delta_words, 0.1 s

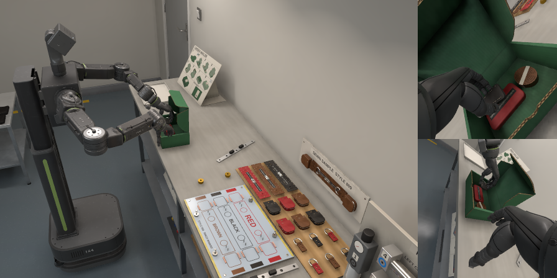R -225 998 1502, 0 100 0, 30 0 95, 81, tips 13 -10 103, 18 89 104, 4 90 105, -11 90 102, -24 88 86. L -229 1041 1765, 6 100 1, -99 6 -9, 29, tips 13 -16 105, 18 -57 105, 3 -56 105, -11 -53 102, -23 -52 92. Base. Camera 1947, 0 55 83, 100 -1 0

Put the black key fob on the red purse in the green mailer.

R right 0 tipaway 0t500500500i500500500m499501500r500500500l500499500 L right 10 down 37 away 2 ccw 7 tipleft 3 close 14t502487498i500507498m500505498r500500500l500500500 B500500500
